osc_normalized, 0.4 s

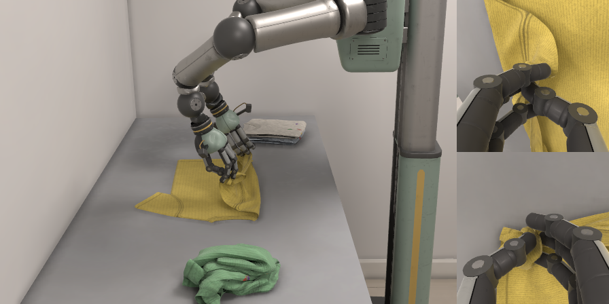R 413 -110 63, -51 -5 -86, -10 100 0, 1, tips 0 -5 143, 23 2 144, 0 14 148, -23 3 144. L 439 196 90, -38 -8 -92, 92 -17 -36, 0, tips 0 -3 140, 23 8 141, 0 -16 149, -23 8 140. Base. Camera 200 1886 763, 13 -93 -33, -99 -13 -3

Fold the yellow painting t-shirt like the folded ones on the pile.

[0.065, 0.004, -0.096, -0.025, 0.119, 0.003, 1.00, 0.000, 0.000, 0.000, 0.000, 0.000, 0.000, 0.000, 0.000, 0.000, 0.000, 0.000, 0.000, 0.120, -0.001, -0.165, -0.038, 0.052, -0.137, 1.00, 0.000, 0.000, 0.000, 0.000, 0.000, 0.000, 0.000, 0.000, 0.000, 0.000, 0.000, 0.000, 0.000, 0.000, 0.000]
